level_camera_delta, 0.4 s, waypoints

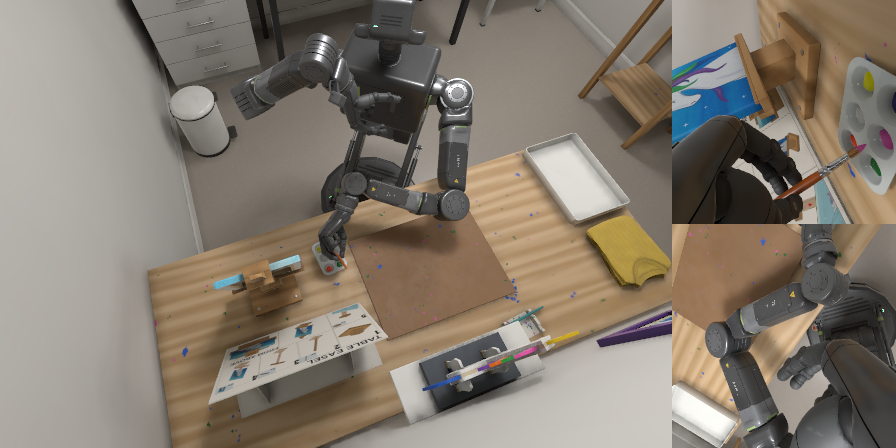R 120 685 615, 94 30 13, -28 94 -19, 72, tips 15 3 124, 24 90 126, 6 90 125, -10 41 66, -21 40 59. L 0 1049 393, 28 57 -78, 94 -1 33, 4, tips 15 -36 124, 24 -55 125, 6 -55 125, -10 -43 56, -22 -42 51. Base. Camera 1145, -1 90 43, 100 1 0

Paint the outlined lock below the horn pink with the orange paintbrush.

R500500500500500500501t500499500i500500500m500500500l500500500 L500526500500500500496t501491498i499504499m500504498r500500500l500500500 B500500500
